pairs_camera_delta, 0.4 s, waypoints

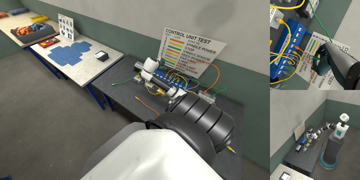R 234 -173 700, 88 18 45, -23 -67 71, 2, tips 16 34 106, 18 58 107, 6 45 62, -10 43 56, -22 42 50. Base. Head -39 55. Camera 730, 0 -57 -82

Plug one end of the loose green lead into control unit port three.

position x=+38 y=-56 z=+45 rotation rx=+15.4 ry=+2.6 rz=+2.4 grip=-2 thumb thumb_x=+4 thumb_y=+24 thumb_z=-16 index index_x=+5 index_y=-22 index_z=-15 middle middle_x=+0 middle_y=+0 middle_z=+1 ring ring_x=+0 ring_y=+0 ring_z=+0 little little_x=+1 little_y=-1 little_z=+0 | base forward=+0 left=+0 turn_left=+0.0
